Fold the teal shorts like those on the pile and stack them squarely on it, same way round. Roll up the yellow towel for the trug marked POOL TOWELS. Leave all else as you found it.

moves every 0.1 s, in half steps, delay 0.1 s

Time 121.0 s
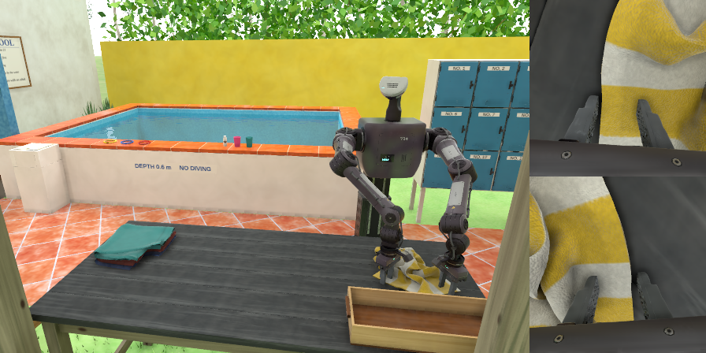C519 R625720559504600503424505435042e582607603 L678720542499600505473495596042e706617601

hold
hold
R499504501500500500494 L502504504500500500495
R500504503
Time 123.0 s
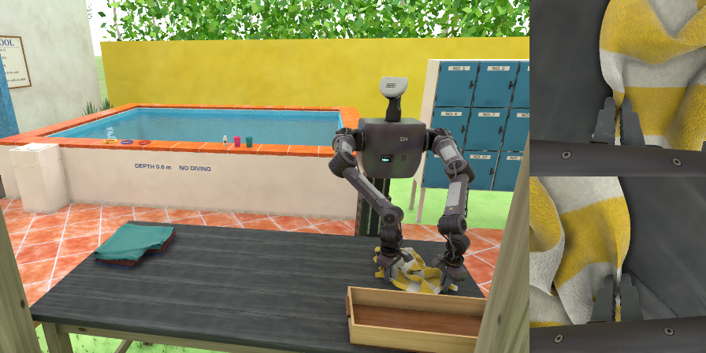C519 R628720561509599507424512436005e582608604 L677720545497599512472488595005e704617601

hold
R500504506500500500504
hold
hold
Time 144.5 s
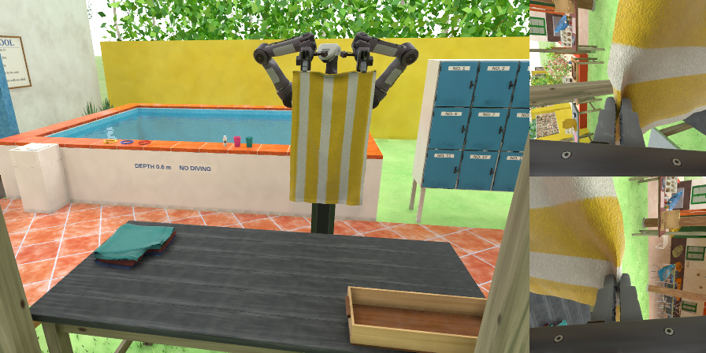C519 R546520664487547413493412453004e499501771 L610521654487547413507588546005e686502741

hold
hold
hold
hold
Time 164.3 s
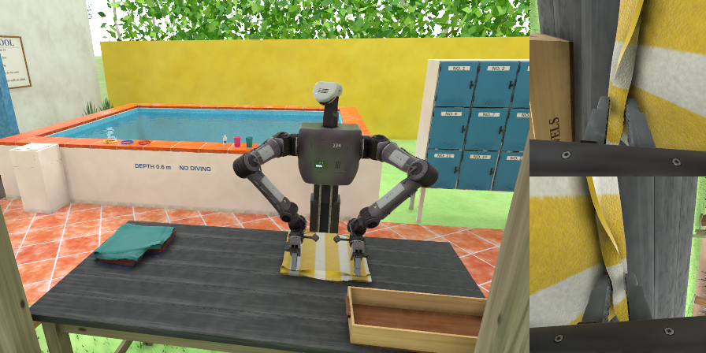C519 R531717570488564424490423437017e481611611 L596717560488564424510577563018e658612585

R500504503503498500507 L500504503500500500506
R499498499 L500498500
R499498499503500500507 L499498499503502500507
R498496496500500500500 L500496497
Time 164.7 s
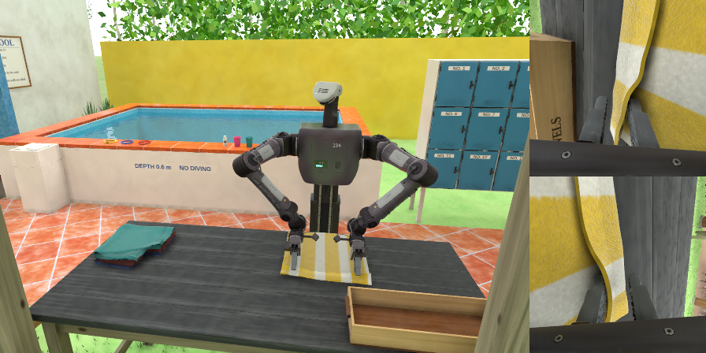C519 R531715570488564424490423437029e481610611 L596716559488563423509577563028e658612585

R499500499500500500506 L500498500503500500507
R499496499 L500496497
R500496503503500500500 L500496503
R502486510 L502486510
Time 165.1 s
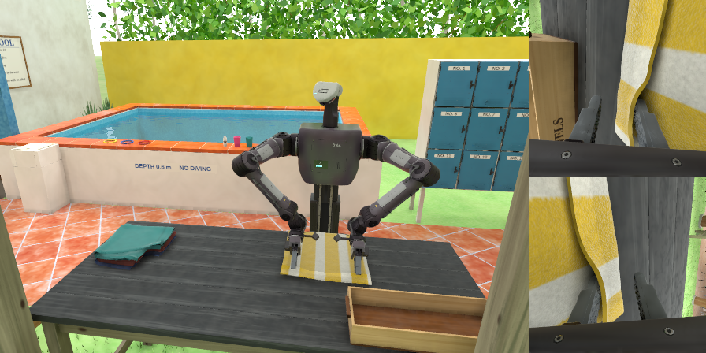C519 R530715569488564424490423437036e480610612 L596715559488564424510577564036e660612586

R502480516503500500500 L502480518503500500500
R502478521503500500500 L502478521
R504482523503500500500 L504480523503500500500
R505482521503500500500 L503480520
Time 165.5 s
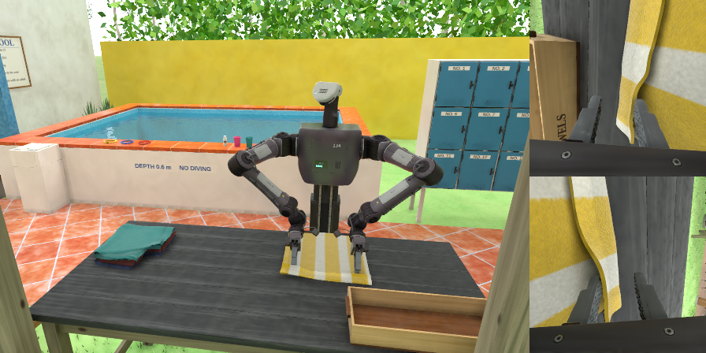C519 R531711572488566426490425435036e476610615 L596711562488566426510575565036e664611588

R505484518507500498500 L501484517507500498500
R503486508517500497500 L496486510517500497500
R500486500523500496500 L500486503523500496500e560560548
R496484499525500496500 L506486497525500496500
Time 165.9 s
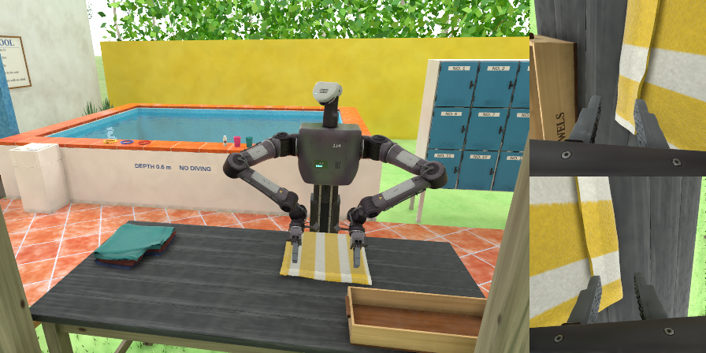C519 R532708575489573432489431428036e468615622 L596708565490573432511569572036e674617594

R497486497525500496500 L501484496525500496500
R497486497525500496500 L501486496527500495500
R500486500525500496500 L500486497527500495500
R500486500525500496500 L501486501524500495500
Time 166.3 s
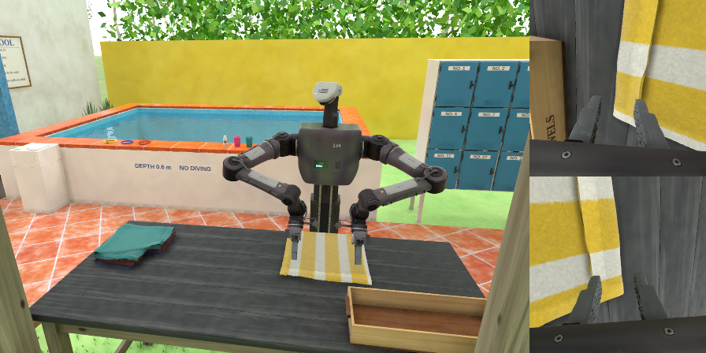C519 R531704574492585447487447416036e466620627 L596705564491585448513553584036e677624597

R501488499525500496500 L500488500524500495500
R501496496527500498500 L500496494527500495500
R498502493528500496500 L498502493530500495500e475486480
R498502490528500496500 L500504492528500496500e471476478
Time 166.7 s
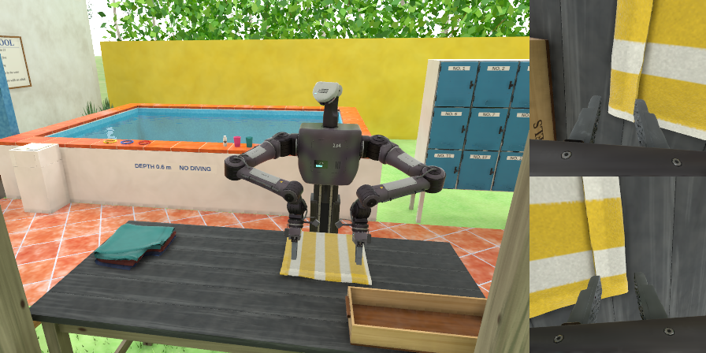C519 R531703573494594466486465407036e468618623 L596703563495594466514534593036e673622594

R498504493528500496500e522488477 L500502492527500495500e468472476
R500504494527500495500e525480474 L498502493527500495500e467474477
R498502493528500496500e527476471 L498502493528500496500e465474479
R498502493528500496500e533476468 L500504494528500496500e460474479
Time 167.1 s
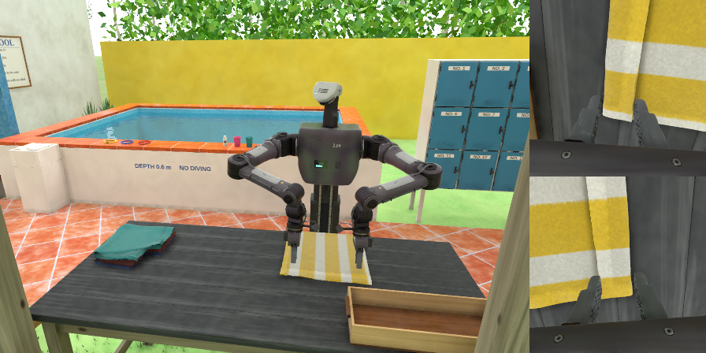C519 R531704571498599487485487402036e472615619 L596704561498599487515513598036e666616589

R500502494523500496500 L500502494523500496500
Re514490488
Le490498496
hold
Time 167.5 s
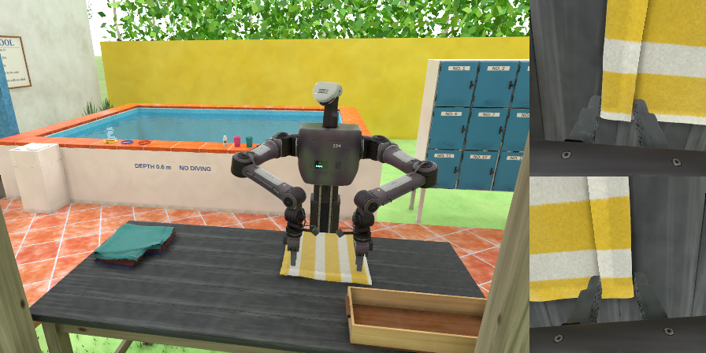C519 R530705570500600500485500401036e477611614 L596705560500600500515500599036e660613586

hold
R508518494510500498500e526506481 L490520499508500500500e471498490
R515536484517500497500e551504466 L483536492518500498500e444498481
R509542481520500497500e558504464 L487542485520500497500e436502481
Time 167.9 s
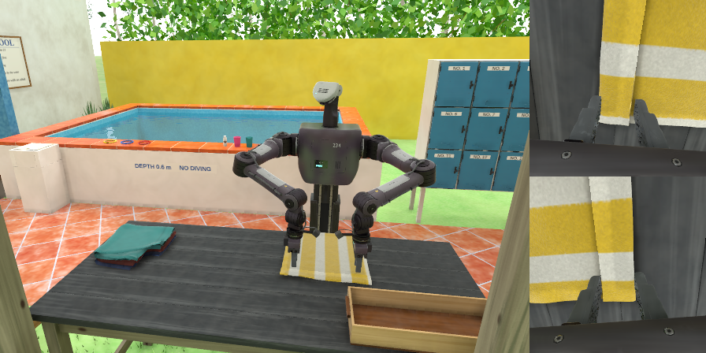C519 R532708569501600505485505401036e479611612 L594708560500600504515496599036e658612585

R501540484518500498500e554502471 L494540486518500498500e437502485
R498530493510500498500 L498530496511502497500
R499520501 L500518503
R500516506500500500500 L502518507
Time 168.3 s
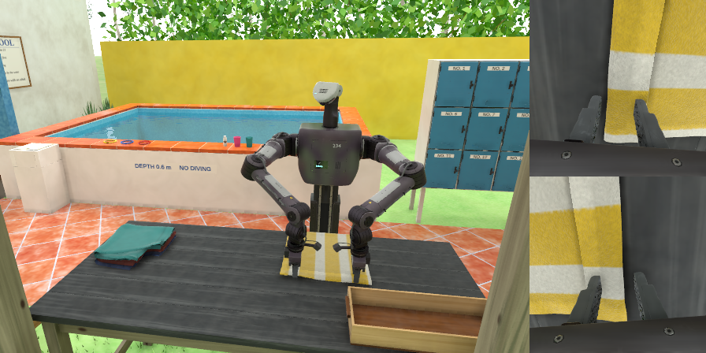C519 R532716566502599515485516402036e489611606 L593716557503599516516484597036e646612582

R500516503 L502518504
R501520501 L501518501
R500518503 L500516500
R499510501 L499510501
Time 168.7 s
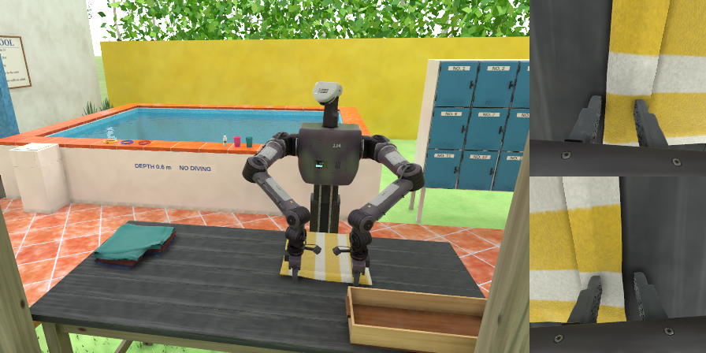C519 R532720566502599516485516402036e491614606 L593720557503599515515484598036e645615583

R499506501500500500496 L500506503500498500496
L500506503503500500500
R500506503504500498500 L500506503504500501500
R499506504506500500500 L500506506506500500500
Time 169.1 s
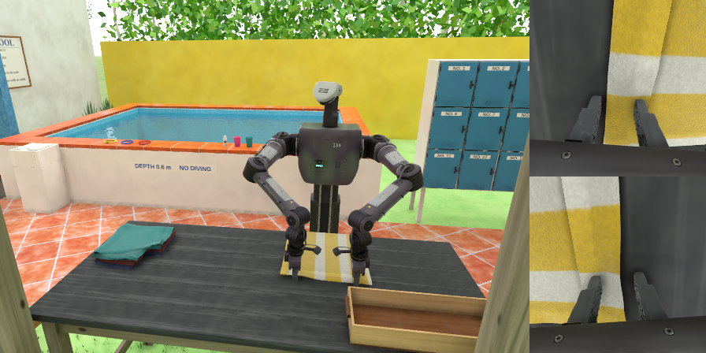C519 R532720566502599516485516402036e491615606 L593720557503599516515484597036e645615583

R502506507506500500500 L502506507506500500496
R500506511506500500496 L502506510506500500500
R502506513507500498500 L502506513506500500496
R500506514507500498496 L503506514507500498500
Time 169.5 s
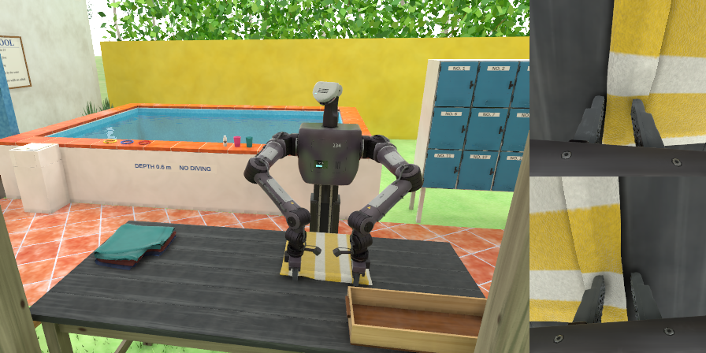C519 R532720566503598519485519403028e492615605 L593720557502598519515481597027e644616582

R501506517507500498500 L503504514507500498496
R501504517508500500496 L503504517508500497500
R502504518511500500500 L503504517510500498496
R502504516507500498496 L502504518
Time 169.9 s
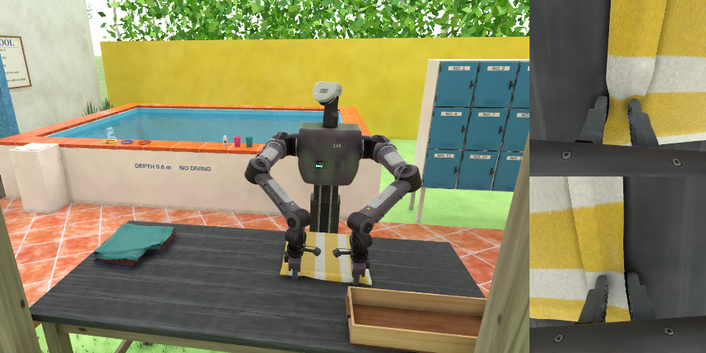C519 R532720567503597523485523404021e493615605 L593720558504597523515477596020e642616582

R502504518 L503504517504500498496
R502502516503500500496
L503502511503500500496
R499502507500500500497
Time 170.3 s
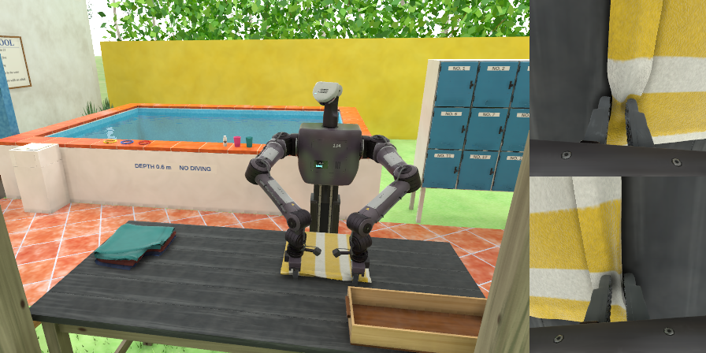C519 R533720569504597525485526404013e494616605 L593720560504597525515475596014e642616582

L504502504500500500497
R497502503500500500497
L503502503499500499497
R499502504501500501497
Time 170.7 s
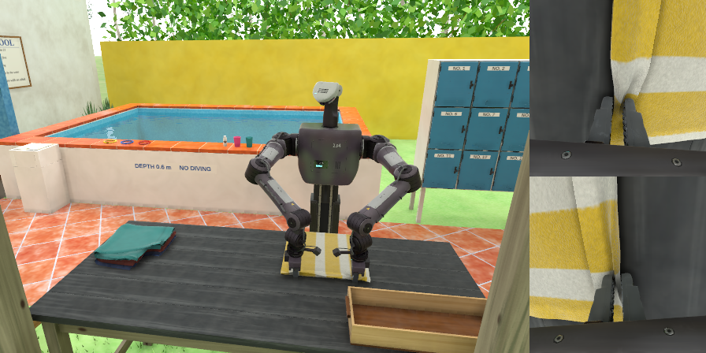C519 R533720569504597525486525404008e493616605 L593720561503597526515474595008e642616582

L501504501500500500497
hold
hold
hold
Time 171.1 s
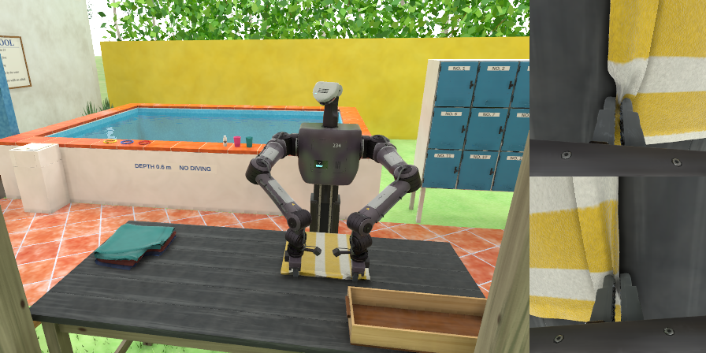C519 R533720569504597526485526405005e494616605 L593720561503597526515474595006e642616582

R499504504500500500506
R497502503497500500500 L504502501496498499506
R496496504490500502500 L504496501489498500500
R495490506483500503500 L507490501482500502500
R496486507479500505500 L506486503479500502500
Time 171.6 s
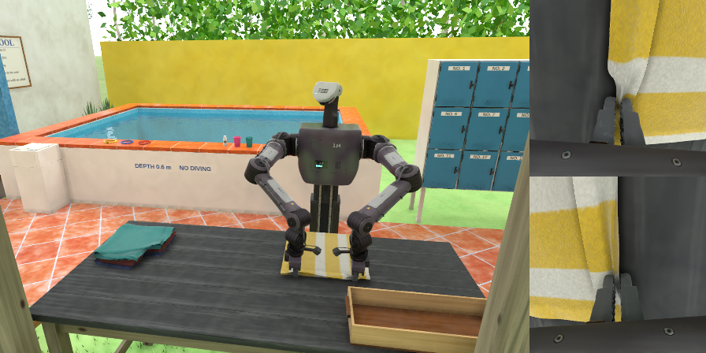C519 R533719569504597523485523404006e492615606 L593719561503597523515477596006e644616583

R497484506476500505500 L504484504477500504500
R497484506476500505500 L503484503476500502500
R497486506475500504500 L503484503475500504500
R497488506475500504500 L503486503475500504500
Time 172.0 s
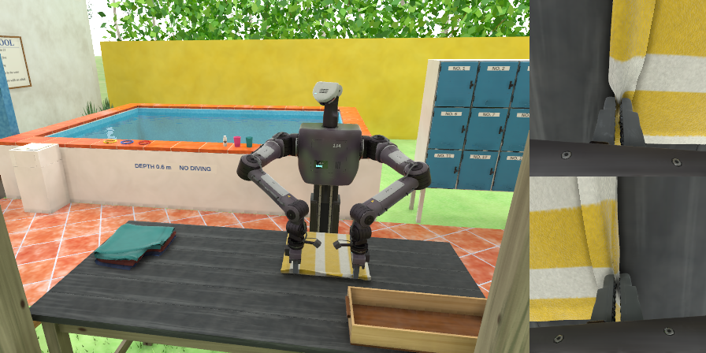C519 R533716570501600506485506401005e484612610 L594716561501600506516494599005e653613584

R497488506473500505500e481486512 L504488504475498504500
R499488507473502505500e485488510 L503488506475498504500
R499488507475502504500 L504488507475500504500
R499490507476500505500 L504490507475500504500e519492506
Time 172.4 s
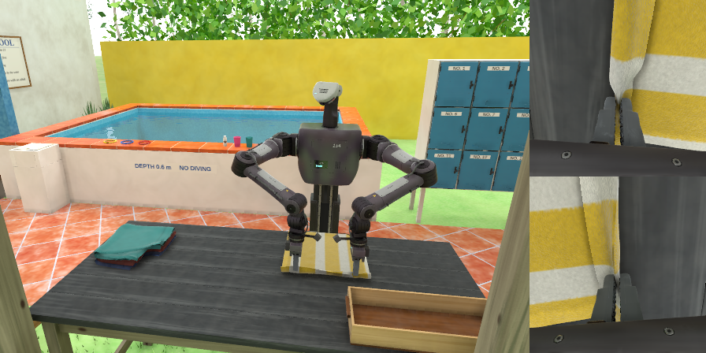C519 R533714571498599487485487402005e478610613 L594714561497599488515513598005e660612586

R499492507476500505506 L503492508476500502500
R499494510477500504500 L503494508479500502500
R500496508483500503500 L503496506482500502500
R499496504490500502500 L502498504
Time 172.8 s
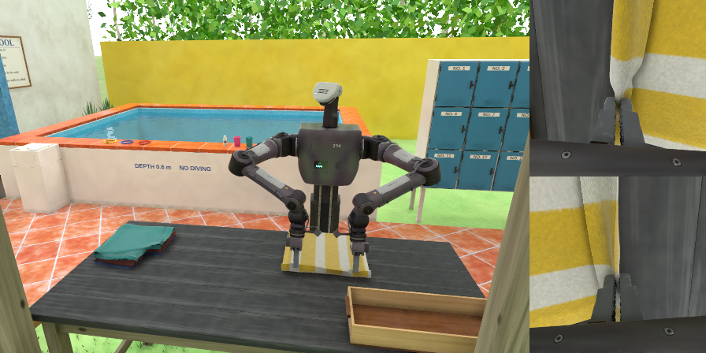C519 R533713572496595470485470406005e475610616 L594713563495595471515530594005e664611588

L503498503
hold
hold
hold
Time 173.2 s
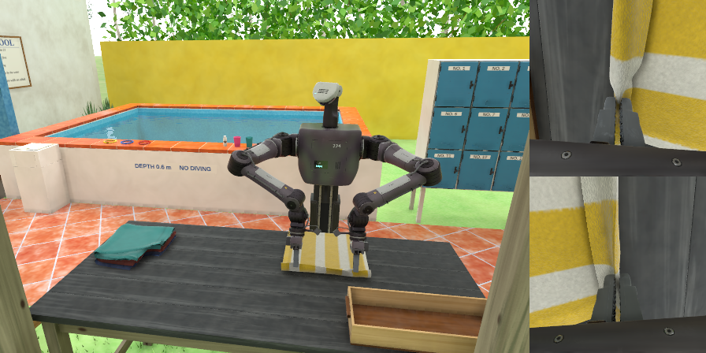C519 R533712573495594466486466407004e474610616 L594712563494594467515534593005e664612588

hold
R499496504496500502500 L501496501493500502500
R499494504490500502500 L503494503487500502500
R499494504486500503500 L504494504487500502500
R497494506486500503500 L502494504487500502500
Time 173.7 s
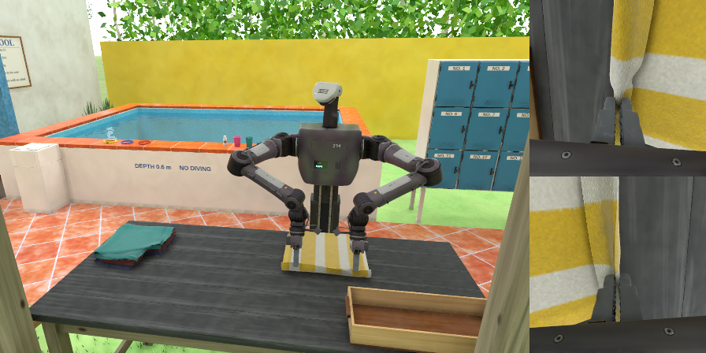C519 R533712573495593463486462408004e473610617 L594712563494593463514538591005e665612588

R499494504486502503500 L502494504486498500500
R499496504486502503500 L503494506484498502500
R499498507486500503500 L503496506484500502500
R499498507484500502500 L502498507484500502500
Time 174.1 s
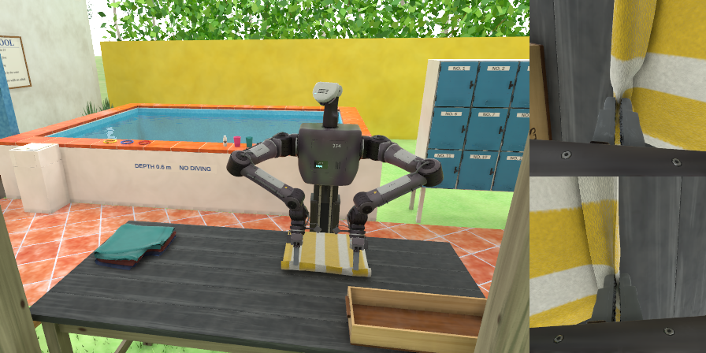C519 R533711573493588453486453413004e473611617 L594711564492588453513547587005e667613589

R499498507483500503500 L502498507484500502500
R500496508483500503500 L503496508483500501500
R500498508483500503500e504500496 L503496508482500502500
R500498508483500503500 L502498507483500503500
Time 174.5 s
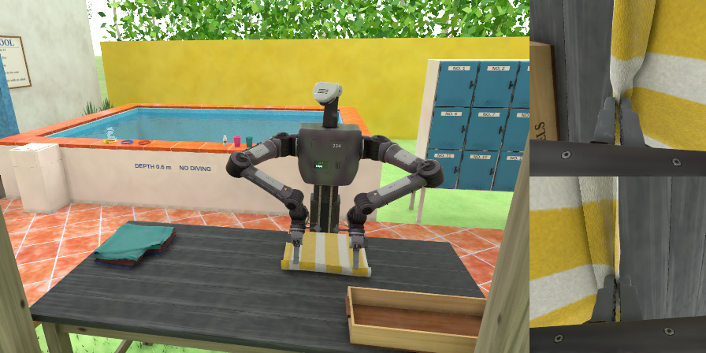C519 R533710575491582443487443419004e472613618 L595710565491582444513557581005e668614590

R502498507483500503500 L502500507483500503500
R500500508483500503500 L503500508482500502500
R499502510480500503500 L502500510482500502500
R500504511480500503500 L502502513480500503500
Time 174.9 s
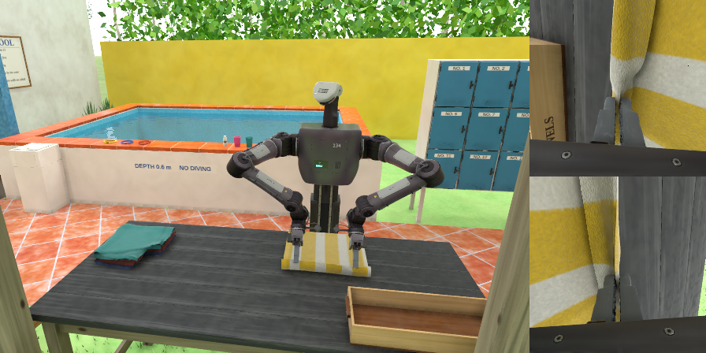C519 R534710576490574434489433427004e474613617 L595711567489574433511567573005e666613589

R502506513480500503500 L502506513480500503500
R502508513483500503500 L503508511482500502500
R499510513489500503500 L505512513489500500500e437496482
R499510513493502502500 L505512513494500500500e436498484
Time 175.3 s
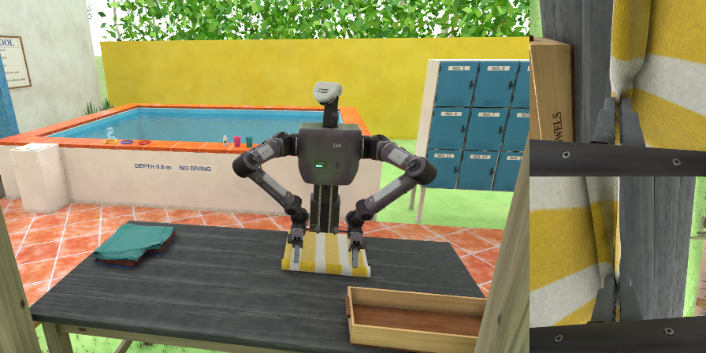C519 R534712578488564424491423437004e482610611 L595712569488564424510577563005e654609584

R499512513 L503512511497498500500e449510490
R500516514 L503512511e463518496
R502518513500500500500 L505516513e466520495
R502516510 L505514510e460516498
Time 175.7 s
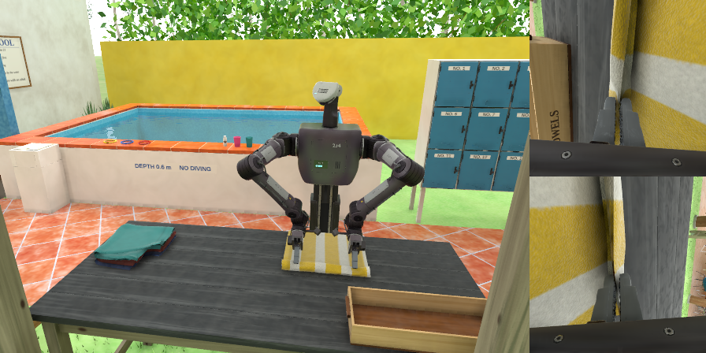C519 R534715581488561422491421440004e486612608 L595715571487562422509579561005e641610581

R500510508 L503510506e473510499
hold
hold
hold
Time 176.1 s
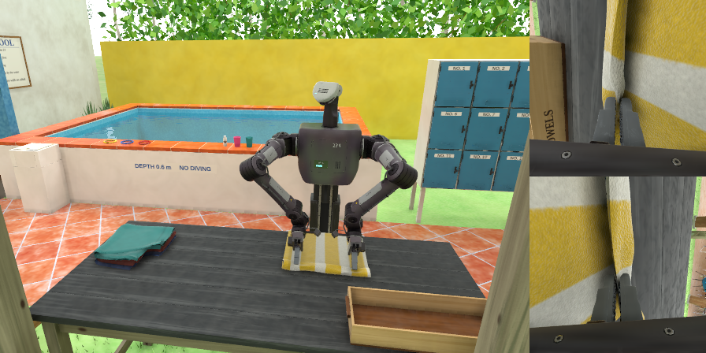C519 R534717582488561422491421440004e489613607 L596717572488562422509579561005e636612581

hold
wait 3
R499502501501500501513 L503498503500500500513
hold
hold
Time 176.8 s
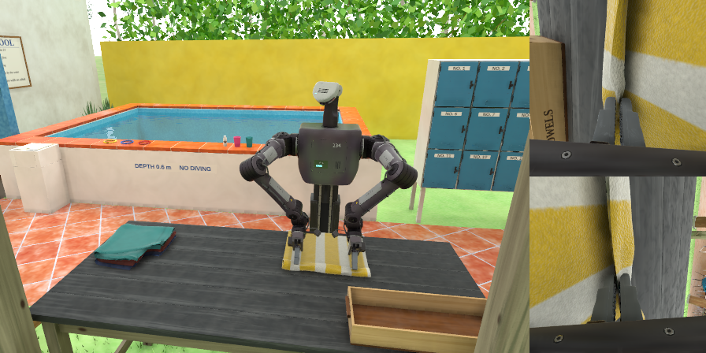C519 R535717582488561422491421440004e489613607 L596717573487562422509579561005e636612581

hold
hold
hold
R500504503503500500509 L500502503501500499509
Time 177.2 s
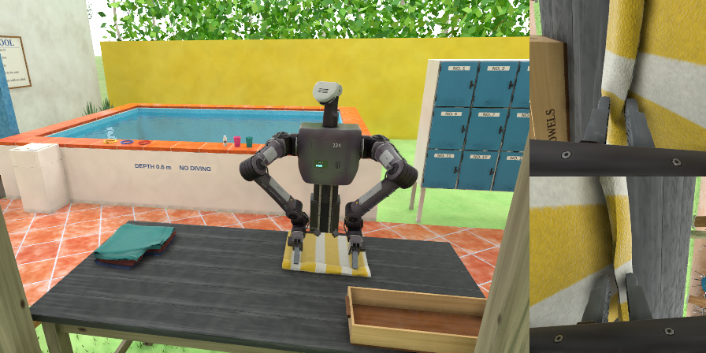C519 R534716582488561421491420440017e488613607 L596717572488561422509579560017e636612581

R500500500 L500498500
R500500500506500500509 L500500500506500500509
R500498497 L500498497
R499500499507500498500 L499500499
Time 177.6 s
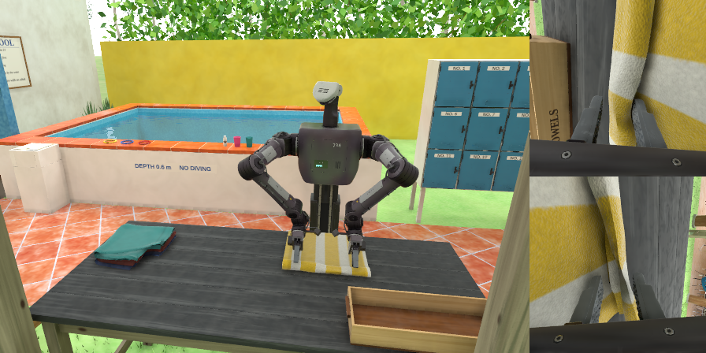C519 R534715581487561422491421440033e487613608 L596715571488561422509579561033e637610581

R500492503 L500492503506500500500
R502486507506498500500 L500484508506500500500
R503482511504498498500 L500482514504500498500
R505482515504500498503 L503484517504500498503
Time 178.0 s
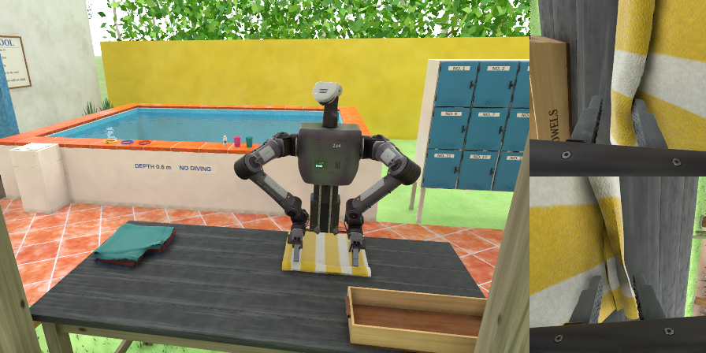C519 R534713581488564424491423436033e483612610 L596713572488564424510577563034e638608581

R503486517 L503486517506500500500
R503486514506500500500 L500486514506500500500
R504486507514500497500e451524544 L499486507513500498500
R503486500523500496500e438544563 L499484499523500496500e526458505
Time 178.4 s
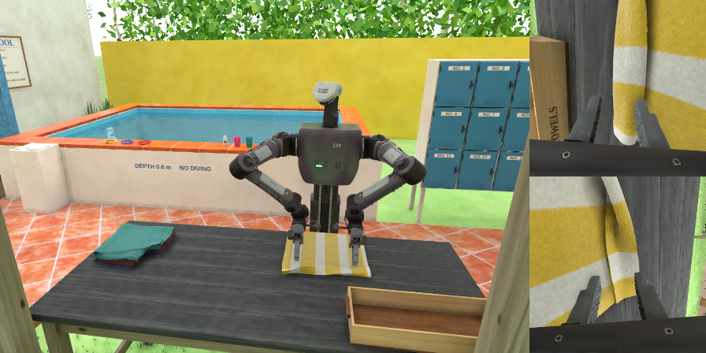C519 R535710584489568427490427433036e477613615 L597710575488568428510573567037e644608582

R498486496525500496500 L497484497525500496500e544458508
R498484496525500496500 L499484499525500496500e553476511
R500484494525500496500e494532521 L500484497525500496500e551488515
R500484494525500496500e502516504 L501486496525500496500e550494514
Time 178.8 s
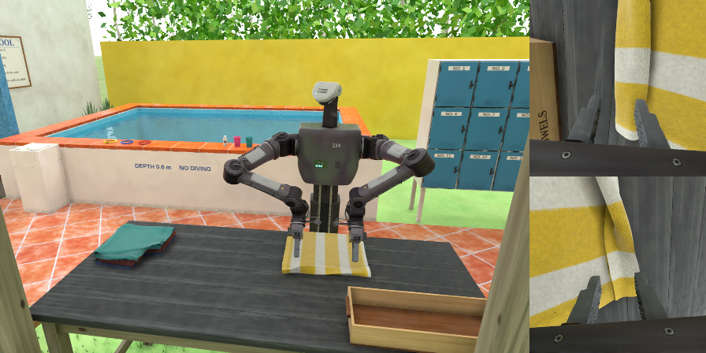C519 R535707584491581442488441420036e467623627 L596707574491581442513559580037e653600584

R500486497525500496500 L501486496525500496500e542500514
R500486497525500496500 L500488497525500496500e527498509
R500492494527500498500e511476477 L500492494527500495500
R498496490527500498500e513468474 L497498492527500495500
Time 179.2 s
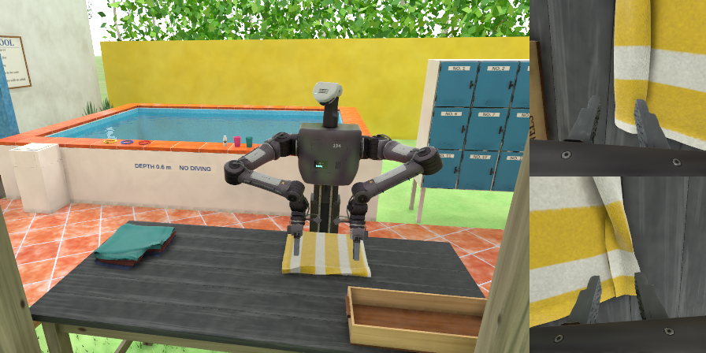C519 R534704582494591459486459410036e467624626 L596704573493591459514541590037e661599587

R498500490528500496500e516466474 L498500490528500496500
R498500490528500496500e515468475 L497500489528500496500
R500500489527500495500e516470477 L500500489527500495500
R498500490527500495500e520468475 L498500490527500495500
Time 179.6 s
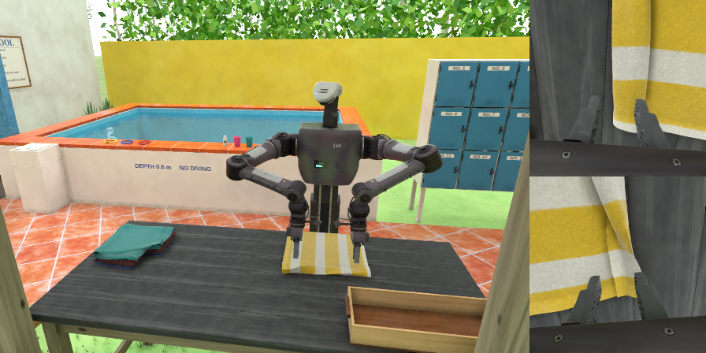C519 R534704580496598480486479403036e470617621 L595704570497598479515521597037e661597587

R498500490528500496500e526472472 L500502492528500496500
R500500492525500496500e527474474 L498502493525500496500
R501500496516500498500 L498498496516500498500
R500498500
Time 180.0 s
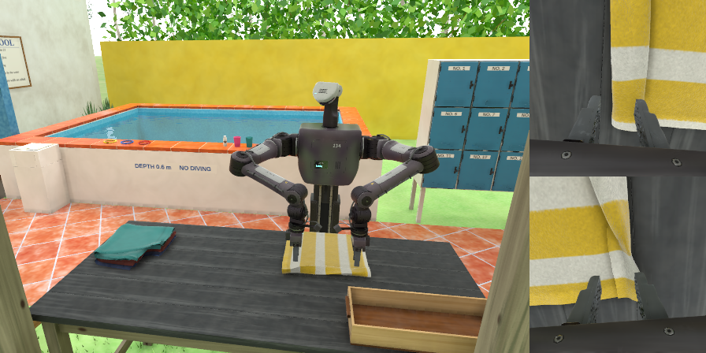C519 R534705577500600499485499401036e475610615 L595705567500600499515501599037e657598585

hold
hold
R493510493504500498500
R485522484511500497500
